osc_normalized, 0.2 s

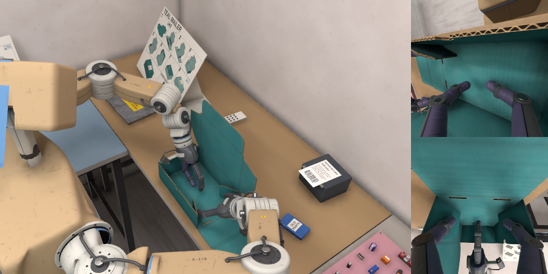R 446 -114 43, 6 72 -69, -100 9 0, 89, tips 0 -54 146, 0 52 147. L 457 -8 25, -2 -47 -88, 6 88 -47, 28, tips 0 20 144, 0 -25 147. Base. Camera -59 -659 1019, 47 56 -68, 78 -62 3

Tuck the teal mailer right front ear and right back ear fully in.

[0.010, 0.108, 0.000, 0.031, -0.001, -0.003, -0.47, 0.000, 0.000, 0.000, 0.000, 0.000, 0.000, 0.000, 0.000, 0.000, 0.000, 0.000, 0.000, 0.27, 0.000, 0.014, 0.002, 0.000, 0.000, 0.000, 0.000, 0.000, 0.000]
